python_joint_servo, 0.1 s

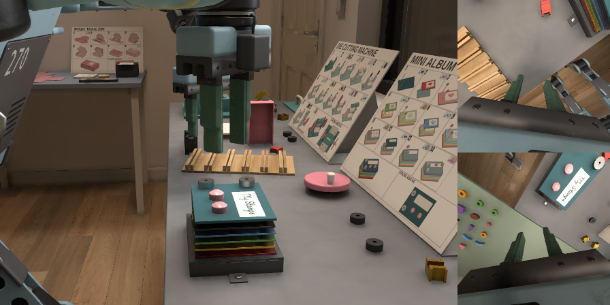R joints 107 68 -74 125 -88 99 100, 403 -311 213, 0 0 -100, 68 74 0, 38. L joints 119 31 -103 118 -93 79 -147, 403 97 130, 0 -1 -100, -81 -59 1, 42. Torso joints 417. Base. Camera 343 -842 348, 11 96 -27, 99 -12 0
right.servo_j([1.867, 1.184, -1.288, 2.186, -1.539, 1.723, 1.738])
right.gripper.move(0.038)
left.servo_j([2.069, 0.540, -1.792, 2.067, -1.620, 1.372, -2.559])
left.gripper.move(0.042)
torso.move(0.417)
base.move(0.000, 0.000, 0.000)

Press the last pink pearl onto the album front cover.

finish()
